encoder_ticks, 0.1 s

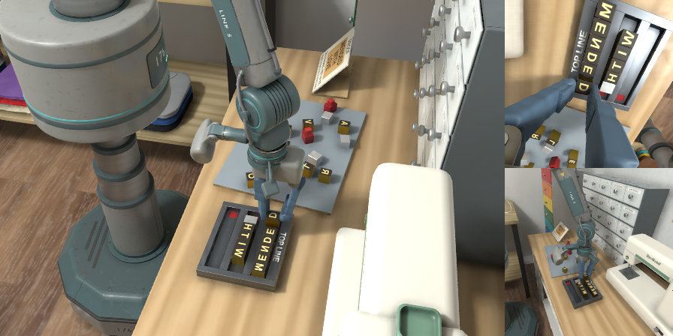R joints 43 57 97 0 26 -123, 441 -388 812, 0 0 -100, -99 17 0, 23. Torso joints 266. Camera 489 -1059 1581, -8 71 -70, 100 9 -2
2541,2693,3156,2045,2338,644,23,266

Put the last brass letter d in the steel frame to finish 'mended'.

2541,2696,3154,2045,2336,644,0,266
